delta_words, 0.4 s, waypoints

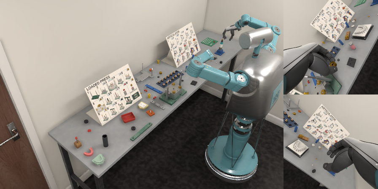R 741 1091 2046, 0 100 0, -75 0 66, 29, tips 15 25 124, 23 69 125, 7 69 125. L 437 1196 1727, 0 100 0, 46 0 -89, 16, tips 15 -32 124, 24 -62 126, 6 -64 125. Base. Camera 1388, 0 64 76, 100 0 0

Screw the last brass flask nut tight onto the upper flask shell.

R right 0 tipaway 0 close 1t500501500i500500500m500500500 L left 124 up 26 near 80 ccw 24 close 15t501488496i499507498m500506498 B500500500
